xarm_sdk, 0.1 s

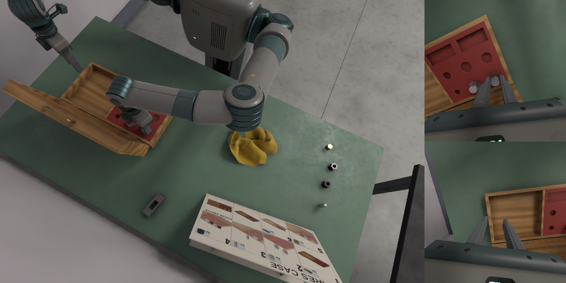R 482 -420 128, 0 0 -100, 26 97 0, 44. L 570 -53 75, 0 0 -100, 26 97 0, 27. Base. Camera 773 308 900, -32 -12 -94, -46 89 4
right.set_servo_cartesian([482.3, -419.6, 127.7, 179.9, -0.3, 164.9])
right.set_gripper_position(292)
left.set_servo_cartesian([570.0, -52.8, 74.7, 180.0, 0.1, 165.0])
left.set_gripper_position(179)
base.move(0.0, 0.0, 0.0)

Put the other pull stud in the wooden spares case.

right.set_servo_cartesian([482.3, -419.4, 127.7, 180.0, -0.3, 164.9])
left.set_servo_cartesian([569.3, -52.6, 67.2, 179.9, 0.1, 165.0])
left.set_gripper_position(0)
base.move(0.0, 0.1, 0.0)
